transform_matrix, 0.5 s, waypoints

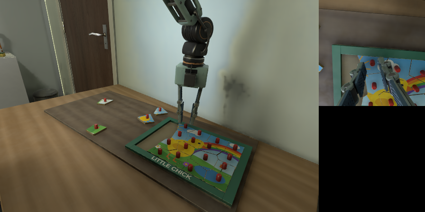R 623 -112 785, 0 1 -100, 46 -89 0, 28. Base. Camera 168 -403 1061, 67 62 -41, 69 -72 4
matrix: 0.886 0.463 0.003 0.623 0.463 -0.886 0.006 -0.112 0.005 -0.004 -1.000 0.785; gripper: 0.028
base: 0.000 0.000 0.000

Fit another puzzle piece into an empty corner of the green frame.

matrix: 0.993 -0.117 0.007 0.506 -0.117 -0.993 0.010 -0.003 0.005 -0.011 -1.000 0.795
